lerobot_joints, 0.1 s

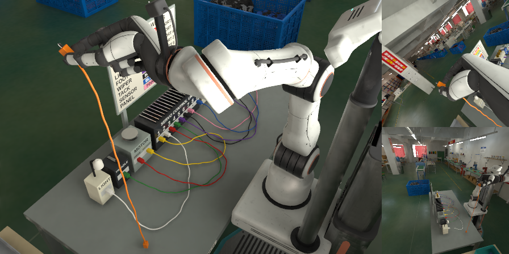R joints -82 8 60 -118 117 110, 410 455 773, 84 47 -26, 49 -87 1, 2, tips 22 50 177, 22 83 178, 9 64 89, -14 61 79, -31 59 72. Torso joints 516. Base. Camera -65 811 1095, 40 -62 -67, -84 -54 -1
{"j1.pos": -81.8, "j2.pos": 7.5, "j3.pos": 60.2, "j4.pos": -118.3, "j5.pos": 116.6, "j6.pos": 109.9, "grip.pos": 1, "thumb_x.pos": 22.4, "thumb_y.pos": 50.1, "thumb_z.pos": 176.8, "index_x.pos": 22.4, "index_y.pos": 82.6, "index_z.pos": 178.2, "middle_x.pos": 9.2, "middle_y.pos": 63.8, "middle_z.pos": 88.9, "ring_x.pos": -14.1, "ring_y.pos": 61.0, "ring_z.pos": 79.0, "little_x.pos": -31.2, "little_y.pos": 59.4, "little_z.pos": 71.7, "t1.pos": 515.6, "forward.pos": 0.0, "left.pos": 0.0, "turn_left.pos": 0.0}

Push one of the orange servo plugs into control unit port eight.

{"j1.pos": -81.8, "j2.pos": 7.5, "j3.pos": 60.2, "j4.pos": -118.3, "j5.pos": 116.6, "j6.pos": 109.9, "grip.pos": 0, "thumb_x.pos": 24.0, "thumb_y.pos": 60.0, "thumb_z.pos": 174.2, "index_x.pos": 23.5, "index_y.pos": 72.9, "index_z.pos": 175.2, "middle_x.pos": 9.1, "middle_y.pos": 63.4, "middle_z.pos": 89.6, "ring_x.pos": -14.3, "ring_y.pos": 61.4, "ring_z.pos": 78.6, "little_x.pos": -30.7, "little_y.pos": 59.4, "little_z.pos": 71.8, "t1.pos": 515.6, "forward.pos": -0.1, "left.pos": 0.1, "turn_left.pos": 0.0}
